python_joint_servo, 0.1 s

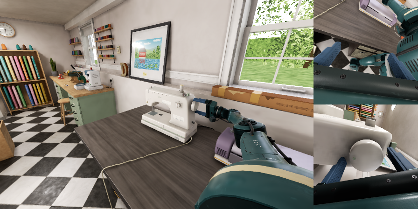R joints 58 75 -80 16 -156 -68 -40, 462 -774 244, 100 9 2, -5 42 90, 96. L joints 62 42 -37 105 -53 85 -22, 386 80 335, -28 -85 -45, -93 14 33, 110. Torso joints 365. Camera 96 -65 543, 67 -65 -36, -70 -71 0
right.servo_j([1.016, 1.312, -1.393, 0.271, -2.719, -1.194, -0.690])
right.gripper.move(0.096)
left.servo_j([1.090, 0.728, -0.642, 1.829, -0.933, 1.478, -0.393])
left.gripper.move(0.110)
torso.move(0.365)

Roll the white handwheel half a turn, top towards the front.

right.servo_j([0.987, 1.348, -1.384, 0.329, -2.694, -1.177, -0.706])
right.gripper.move(0.110)
left.servo_j([1.089, 0.729, -0.642, 1.831, -0.933, 1.478, -0.392])
